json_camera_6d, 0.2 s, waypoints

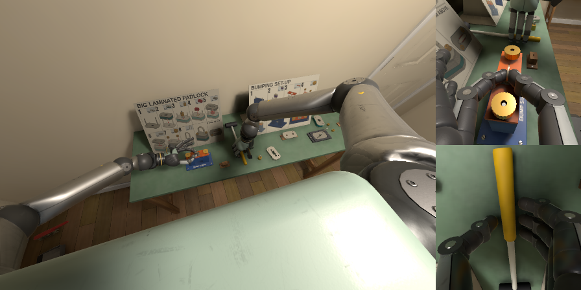R 136 39 833, -1 48 88, -97 21 -13, 27, tips 0 -23 145, 23 21 146, 0 21 147, -23 22 147. L -118 44 732, 89 -12 44, 34 82 -46, 0, tips 0 7 145, 23 -78 145, 0 -6 146, -23 -78 145. Base. Head -16 58. Camera 1600, 0 -52 -85
{"right": {"position": [0.136, 0.039, 0.833], "rotation": [0.244, 0.851, -0.466, -0.970, 0.206, -0.131], "gripper": 0.027, "thumb": [0.000, -0.023, 0.145], "index": [0.023, 0.021, 0.146], "middle": [0.000, 0.021, 0.147], "ring": [-0.023, 0.022, 0.147]}, "left": {"position": [-0.118, 0.044, 0.732], "rotation": [0.302, -0.555, -0.775, 0.339, 0.823, -0.456], "gripper": 0.000, "thumb": [0.000, 0.007, 0.145], "index": [0.023, -0.078, 0.145], "middle": [0.000, -0.006, 0.146], "ring": [-0.023, -0.078, 0.145]}, "base": [0.000, 0.000, 0.000], "head": [-0.286, 1.021]}

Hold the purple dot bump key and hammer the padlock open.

{"right": {"position": [0.136, 0.041, 0.834], "rotation": [0.244, 0.850, -0.466, -0.970, 0.207, -0.130], "gripper": 0.024, "thumb": [0.000, -0.021, 0.145], "index": [0.023, 0.020, 0.147], "middle": [0.000, 0.019, 0.147], "ring": [-0.023, 0.020, 0.147]}, "left": {"position": [-0.119, 0.045, 0.732], "rotation": [0.303, -0.554, -0.775, 0.339, 0.823, -0.456], "gripper": 0.000, "thumb": [0.000, -0.014, 0.132], "index": [0.023, -0.077, 0.145], "middle": [0.000, 0.026, 0.125], "ring": [-0.023, -0.078, 0.145]}, "base": [0.000, 0.000, 0.000], "head": [-0.284, 1.019]}
